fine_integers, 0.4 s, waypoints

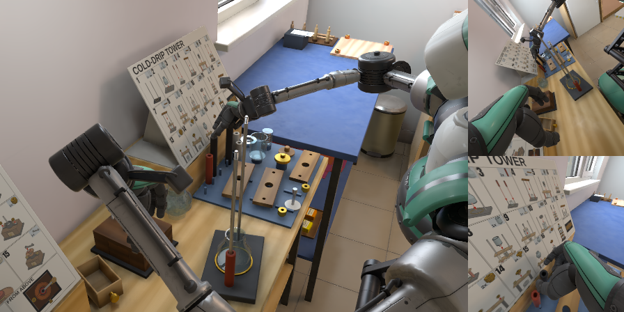R 629 -254 954, 53 20 -82, 36 -93 0, 20, tips 15 22 124, 15 72 125, 7 43 74, -10 40 66, -21 39 59. L 490 298 1100, 0 0 -100, -21 98 0, 66, tips 15 -6 124, 24 -86 125, 6 -87 126, -10 -40 66, -21 -39 60. Base. Camera 186 704 1565, 31 -78 -55, -92 -40 4
62908,-25367,95446,-28540,-5318,-8931,2035,1543,2214,12397,1546,7181,12542,660,4316,7367,-985,4012,6594,-2102,3903,5944,48991,29775,109985,3332,-31228,-37,6553,1533,-614,12443,2401,-8646,12545,632,-8687,12570,-987,-4014,6588,-2146,-3870,5974,0,0,0

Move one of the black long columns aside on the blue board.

63472,-25785,94833,-28593,-5186,-8987,2035,1553,2196,12399,1545,7172,12539,659,4322,7383,-991,4028,6513,-2075,3894,5943,48994,29782,109981,3331,-31224,-33,6553,1550,-596,12441,2398,-8663,12545,629,-8704,12573,-989,-4019,6576,-2124,-3872,5987,2,-1,-1
